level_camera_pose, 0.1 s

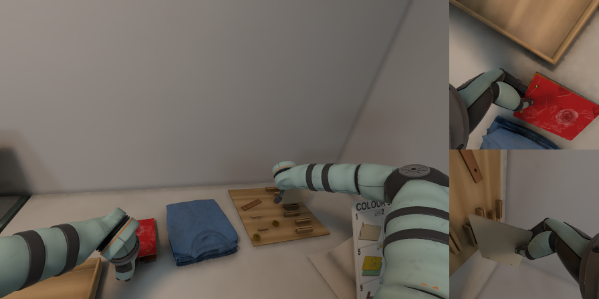R 330 399 635, 78 56 28, -32 -3 95, 0, tips 13 33 104, 21 41 105, 3 45 105. L -167 515 351, -2 60 80, -12 -80 59, 1, tips 12 -31 104, 18 -45 105, 5 -45 106. Base. Head -40 15. Camera 546, 6 43 90, 99 -15 0
R583600409578556528468497595000t500500500i500500500m500500500 L458629338498560580488420559001t500500500i500500500m500500500 B500500500 E500500

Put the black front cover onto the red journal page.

R579589408578556528468497595000t503518492i495488494m501495497 L459628337500565576486425565005t500502500i500497500m500497500
